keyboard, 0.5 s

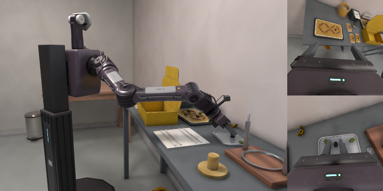R 416 360 904, 72 70 2, 2 0 -100, 26. L -291 162 1737, 77 62 -12, 9 -31 -95, 110. Base. Camera 394, 0 21 98, 100 -1 0

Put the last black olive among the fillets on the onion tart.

R> d1 f10
